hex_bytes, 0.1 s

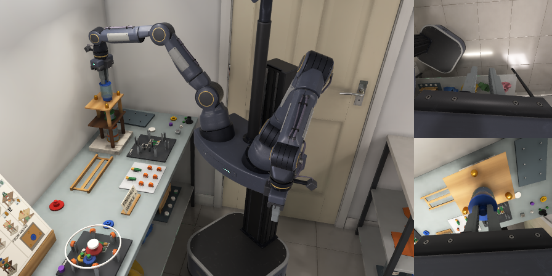R -489 789 1668, 0 100 0, 46 0 89, 14. L 229 839 828, 1 100 0, -35 0 -94, 22. Base. Camera 1165, 1 56 83, 100 -2 0

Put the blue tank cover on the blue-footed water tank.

7FC7F47FE8107E6801C4B800800800800800800CDD800800800
